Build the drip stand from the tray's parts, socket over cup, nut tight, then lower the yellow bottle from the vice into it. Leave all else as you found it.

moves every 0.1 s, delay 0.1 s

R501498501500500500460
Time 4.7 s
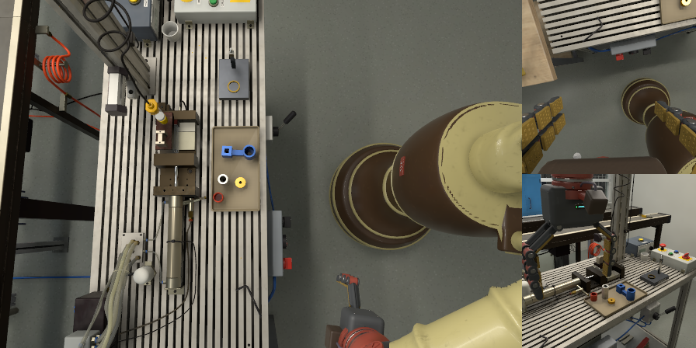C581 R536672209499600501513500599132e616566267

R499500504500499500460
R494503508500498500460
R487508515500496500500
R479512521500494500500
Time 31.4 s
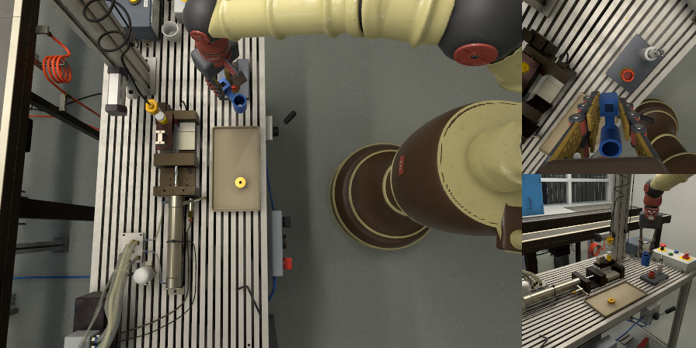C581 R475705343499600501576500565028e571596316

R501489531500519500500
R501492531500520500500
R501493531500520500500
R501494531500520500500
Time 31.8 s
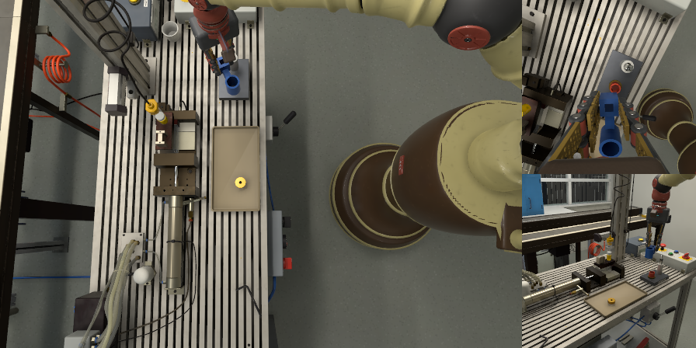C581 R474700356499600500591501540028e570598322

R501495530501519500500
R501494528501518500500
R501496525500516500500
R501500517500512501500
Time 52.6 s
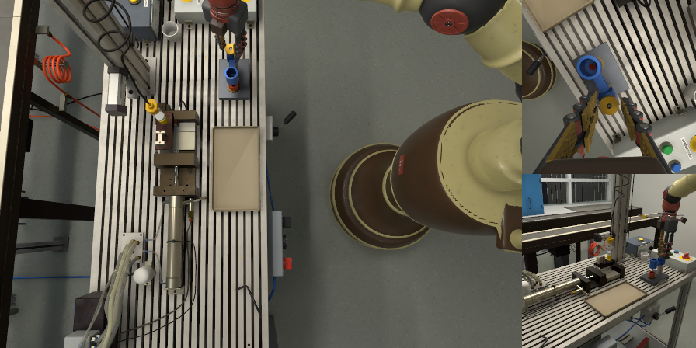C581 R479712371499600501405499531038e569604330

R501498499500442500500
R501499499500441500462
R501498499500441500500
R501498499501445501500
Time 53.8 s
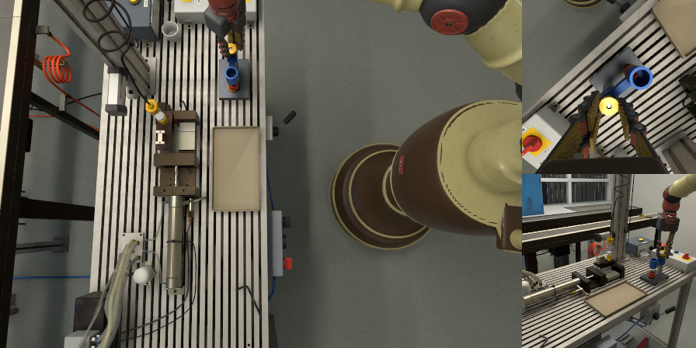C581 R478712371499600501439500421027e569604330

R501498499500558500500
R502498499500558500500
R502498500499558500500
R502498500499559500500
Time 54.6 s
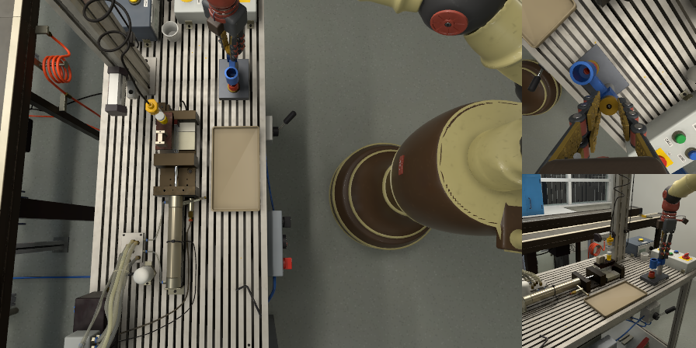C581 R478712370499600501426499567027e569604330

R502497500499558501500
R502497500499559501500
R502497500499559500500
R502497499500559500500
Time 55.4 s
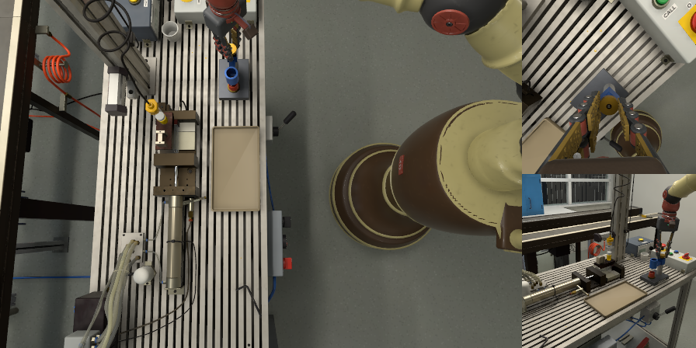C581 R478712371499600501574500568027e570603330

R502497499499559500500
R502497499499559500500
R502497499499559501500
R502497499499558501500
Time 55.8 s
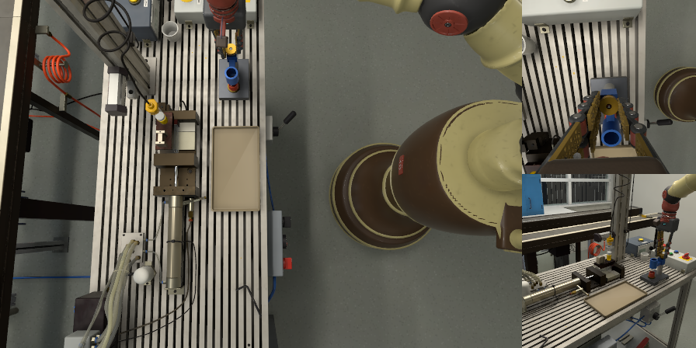C581 R478712371500600501599501490027e569604330

R502497499499558501500
R501497499499559500500
R501497499500559500500
R502497499500559500500
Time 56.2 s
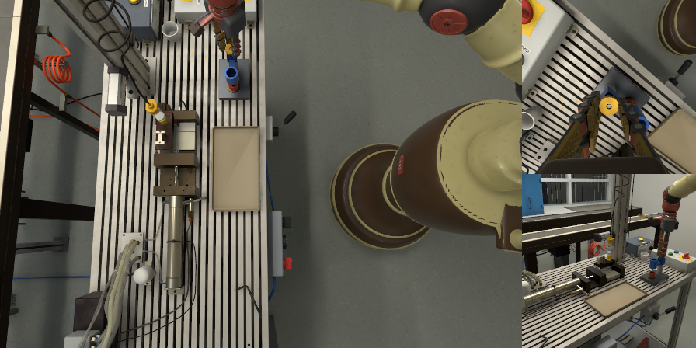C581 R478712371499600501559501420027e569604330

R502497499500558500500
R502497499500555500515
R502497499500535500510
R502496499500514500500
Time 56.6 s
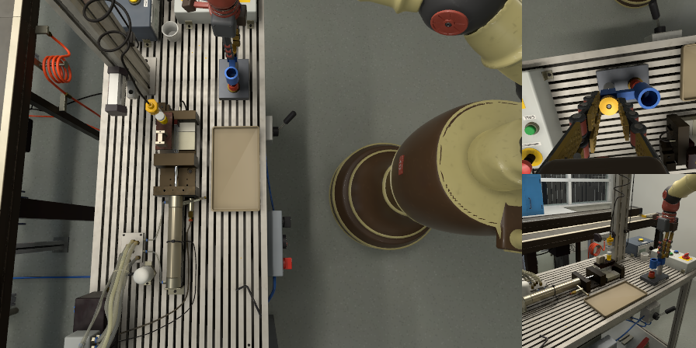C581 R478712371499600501485501401027e570604330

R501496499
hold
R500500499
hold
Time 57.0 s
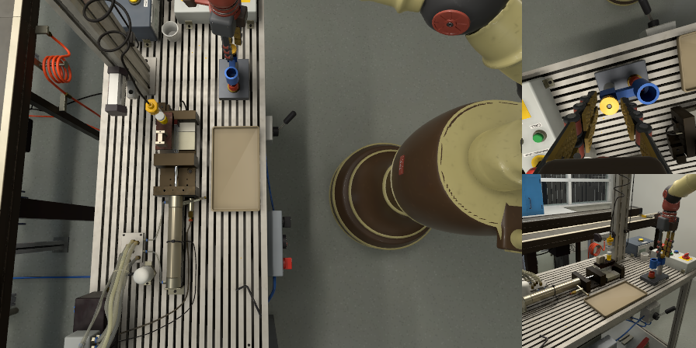C581 R479712371499600501480501402037e569604330

hold
hold
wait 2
R501498499500477500500
R501498499500454500500
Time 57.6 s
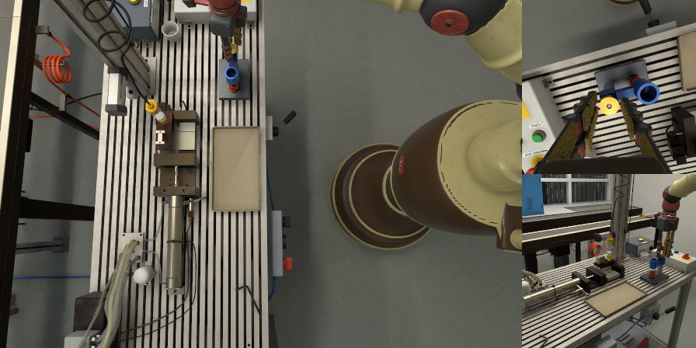C581 R479712371499600501480501402037e569604330

R501498499500442500500
R502498499500442500500
R502498499501442500500
R501498499501441501500
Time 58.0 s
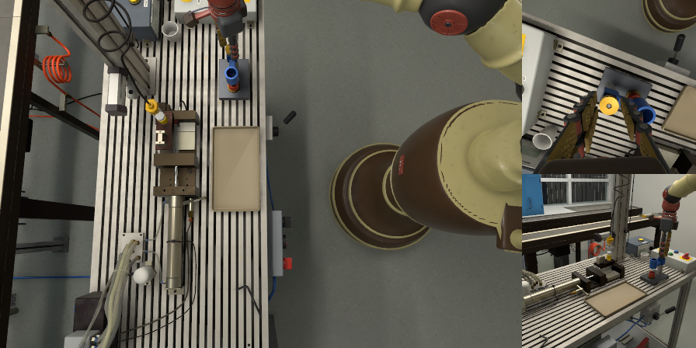C581 R479712371499600501550501414037e569604330

R501498499500441500500
R501498499500441500500
R501499499501442500500
R501498499501442500500
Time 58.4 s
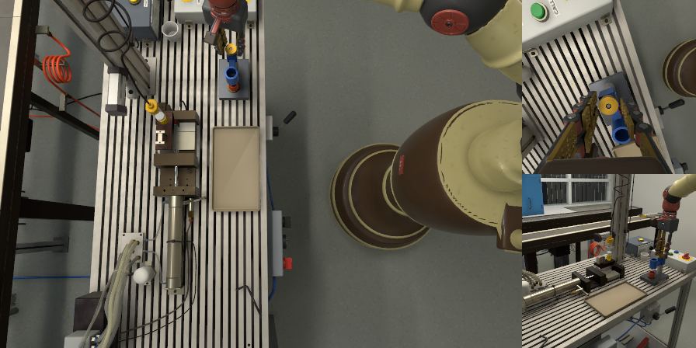C581 R479712371499600501598501480037e569604330

R501498499501442500500
R501498499500441500500
R502498499500441500500
R501498500501441500500
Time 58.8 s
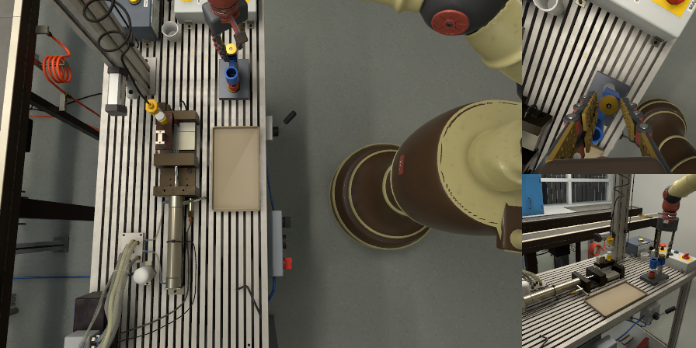C581 R479712370499600501581500559037e569604330

R501498499501442500500
R501498499501442500500
R501498499501442500500
R501498499501441500500
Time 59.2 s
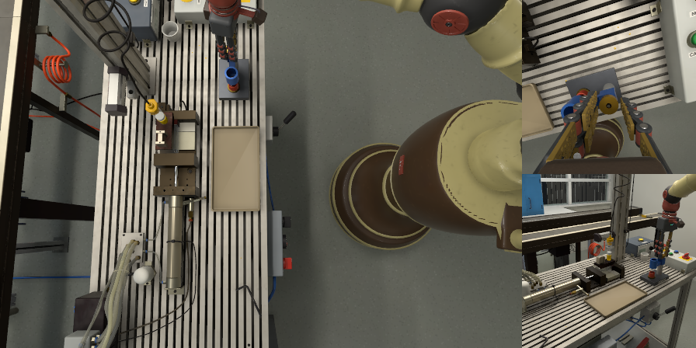C581 R479712371499600501511499599037e569604330

R501498499500441500500
R501498499500441500500
R502498499501442500500
R502498499501442500500
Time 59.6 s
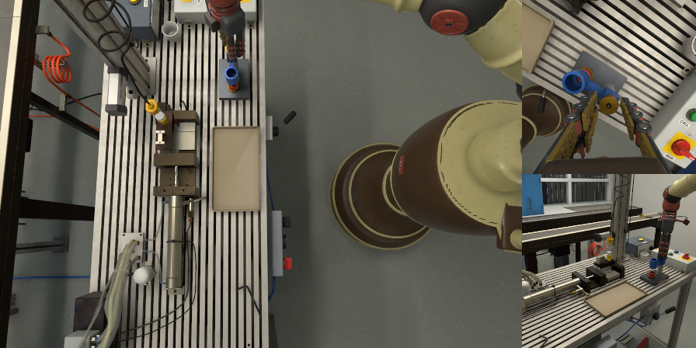C581 R478712371499600500433499574037e569604330

R501498499501442500500
R501498499500441500500
R501498499500441500500
R501498499501442500463
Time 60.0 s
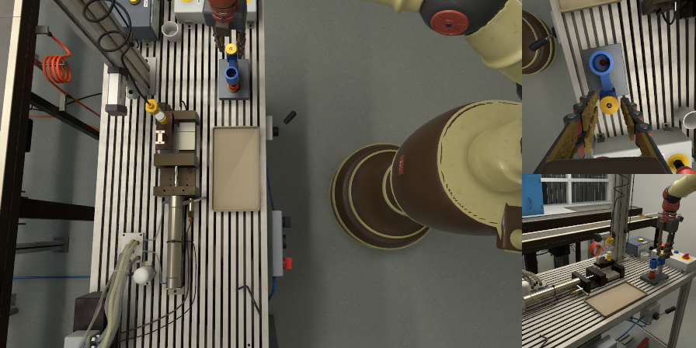C581 R479712371499600501400499501037e569604330

R501498499501442501500
R501498498500445500500
R502498499500464500500
hold
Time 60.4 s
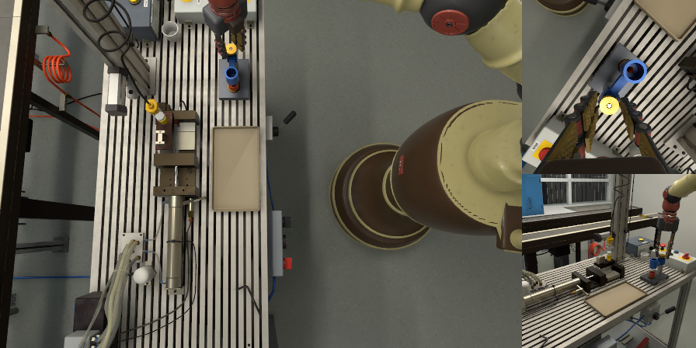C581 R479712371499600501431500428033e569604330

hold
hold
hold
hold
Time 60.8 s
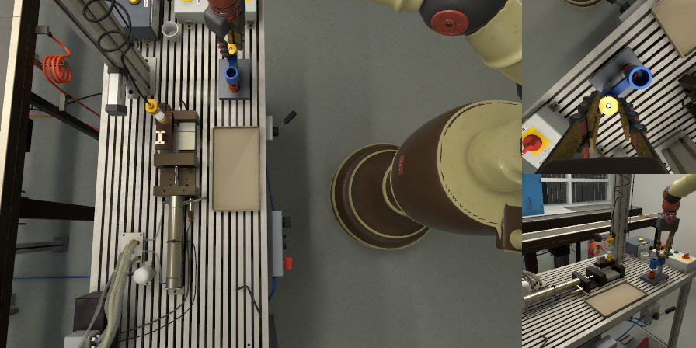C581 R478712370499600501441500419028e570604330

R502499500500523500500
R502499500500547500500
R502499500500559500500
R502499500499559500500
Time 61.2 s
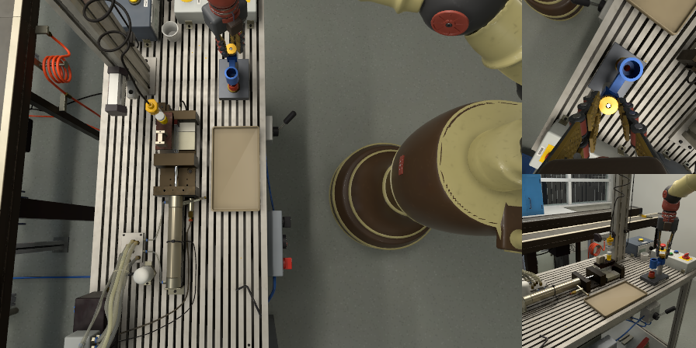C581 R478712370499600501414500450027e570604330

R502499500499559500500
R502498499499560500500
R502498499500560500500
R502498499499560500500
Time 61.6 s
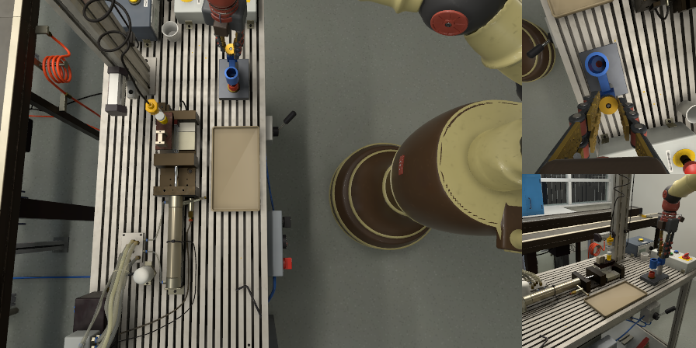C581 R478712371499600501405499530027e569604330

R502498499499560500500
R502498499499559500500
R502498499500558500500
R502498499499558500500
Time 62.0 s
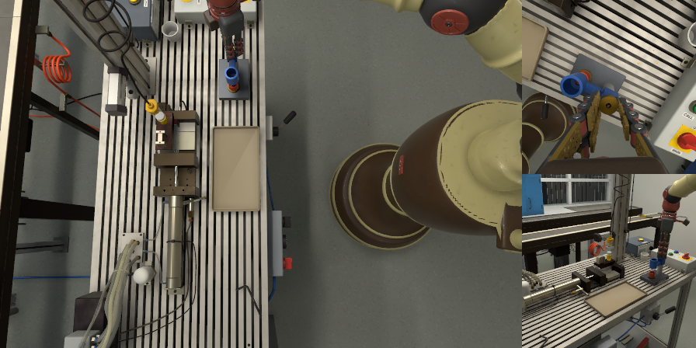C581 R478712371499600501459499591027e570604330

R502498499499559500500
R502498499499559500500
R501498499499559500500
R501498499499559500500
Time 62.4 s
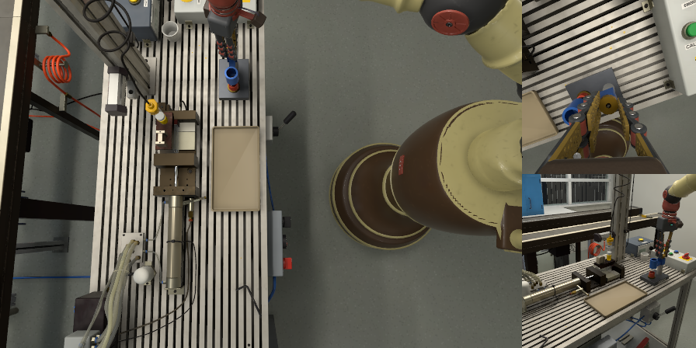C581 R479712371499600501540499592027e570604330

R501498499499558500500
R501498499499558501500
R501498499499559501500
R501498499500559501500
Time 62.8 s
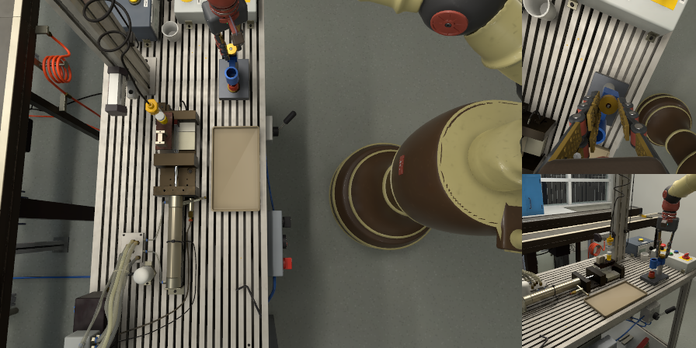C581 R479712371499600501595500532027e569604330

R501498499500559501500
R501498500500558501500
R501498500499558501500
R501498500499559501500
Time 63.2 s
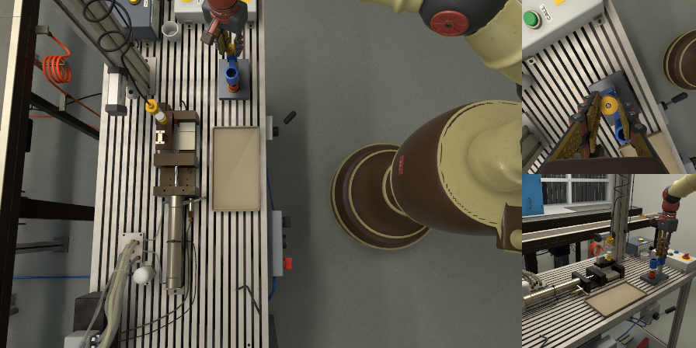C581 R479712370499600501587501451027e569604330

R501498500500559500500
R501498500500558500500
R501498500500558500500
R502497500500555500515
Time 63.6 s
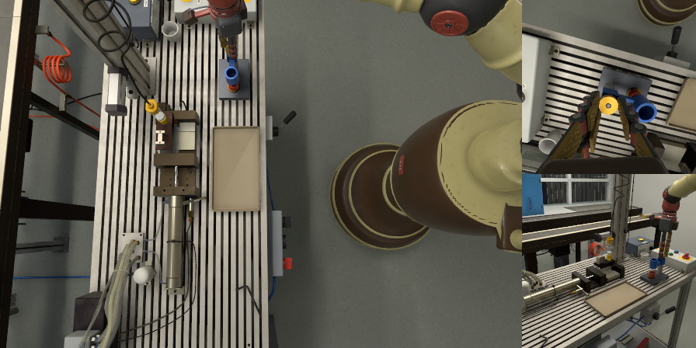C581 R478712370499600501522501403027e569604330

R502497500500536500510
hold
R502497500500502500500
hold
